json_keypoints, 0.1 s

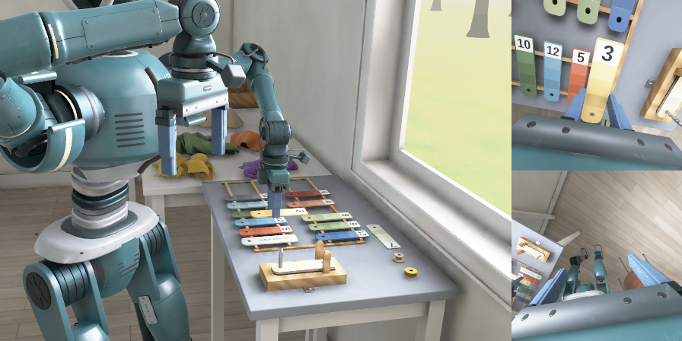R 376 -179 412, 0 0 -100, 0 -100 0, 110. L 217 358 96, 0 0 -100, 70 -72 0, 39. Base. Camera 869 -810 668, -49 81 -33, 85 53 3
{"right": {"points": [376.3, -178.8, 532.1, 376.4, -113.8, 412.2, 376.4, -243.8, 412.1]}, "left": {"points": [216.6, 358.3, 215.8, 237.4, 337.2, 95.8, 196.3, 379.7, 95.7]}, "base": [0.0, 0.0, 0.000]}

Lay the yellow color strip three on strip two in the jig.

{"right": {"points": [376.4, -179.0, 532.0, 376.5, -113.9, 412.1, 376.5, -243.9, 412.0]}, "left": {"points": [256.3, 320.9, 222.7, 275.1, 301.8, 102.8, 238.2, 339.8, 102.7]}, "base": [-0.1, 0.0, 0.000]}
